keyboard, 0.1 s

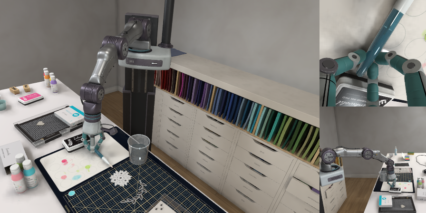R -216 577 665, -3 99 -13, -72 -11 -68, 11, tips 0 -16 122, 9 5 120, -8 5 120. Camera 597, 4 49 87, 100 -8 0

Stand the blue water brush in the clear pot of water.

> x11 index 3 1 2 middle -3 1 2
